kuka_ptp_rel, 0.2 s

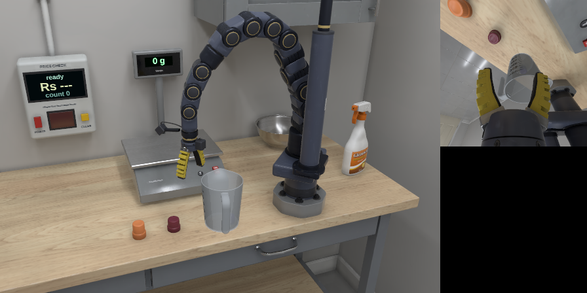R joints -39 9 -6 29 16 13 39, 260 233 180, -1 -1 -100, -13 -99 2, 64. Camera -245 1134 721, 38 -82 -42, -91 -42 1

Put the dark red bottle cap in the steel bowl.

PTP_REL {A1 0.58, A2 2.97, A3 -2.11, A4 -2.42, A5 3.72, A6 0.23, A7 7.12}
GRIP(67.4)
